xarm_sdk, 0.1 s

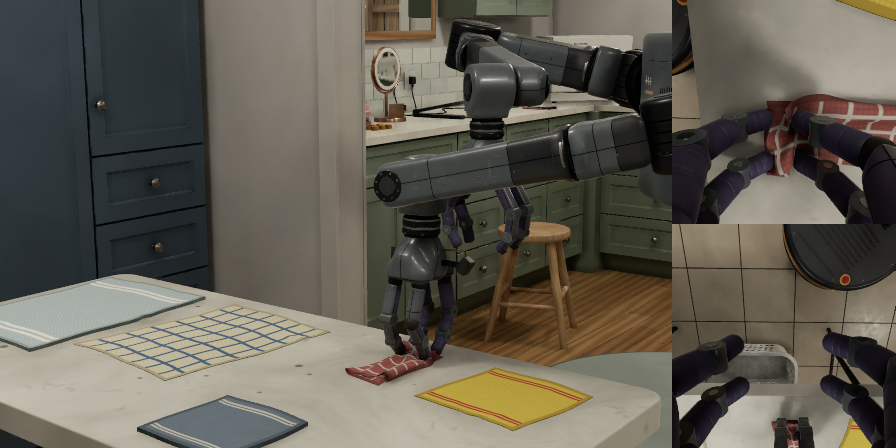R 450 40 890, 0 0 -100, -73 68 0, 70, tips 22 -45 176, 22 45 176, -22 45 176, -22 -44 176. L 599 217 758, 3 3 -100, 68 73 4, 16, tips 22 16 176, 22 -20 176, -22 -19 176, -22 19 176. Camera 859 1750 1256, -8 -98 -19, -100 9 -1
right.set_servo_cartesian([449.9, 39.9, 889.6, 180.0, 0.2, -133.1])
right.set_gripper_position(395)
right.move_thumb(22.2, -44.9, 175.9)
right.move_index(22.1, 44.7, 176.2)
right.move_middle(-22.1, 44.7, 176.3)
right.move_ring(-22.1, -44.1, 176.1)
left.set_servo_cartesian([598.5, 216.9, 758.4, 177.7, 0.2, 136.8])
left.set_gripper_position(90)
left.move_thumb(22.1, 15.6, 176.1)
left.move_index(22.1, -19.7, 175.8)
left.move_middle(-22.1, -19.0, 175.9)
left.move_ring(-22.1, 18.5, 175.8)

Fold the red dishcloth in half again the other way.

right.set_servo_cartesian([450.2, 40.1, 889.2, 180.0, 0.2, -133.1])
right.set_gripper_position(396)
right.move_thumb(22.2, -45.0, 175.8)
right.move_index(22.1, 44.9, 176.2)
right.move_middle(-22.1, 45.0, 176.3)
right.move_ring(-22.1, -43.9, 175.5)
left.set_servo_cartesian([599.8, 219.3, 755.7, 177.7, 0.2, 136.6])
left.set_gripper_position(41)
left.move_thumb(22.1, 10.1, 176.1)
left.move_index(22.1, -14.7, 175.8)
left.move_middle(-22.1, -14.0, 175.9)
left.move_ring(-22.1, 13.5, 175.8)
